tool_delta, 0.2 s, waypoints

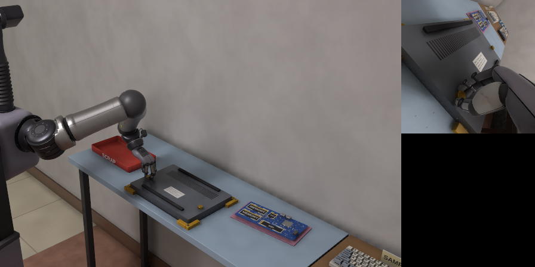R -173 949 1633, 0 100 0, 75 0 -66, 9, tips 12 28 104, 20 50 105, 5 50 105, -8 35 48. Base. Camera 991, 1 43 90, 100 -3 0

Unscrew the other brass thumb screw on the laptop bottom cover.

R500500501500500429491t502516494i498490496m500493497r500500500 B500500500
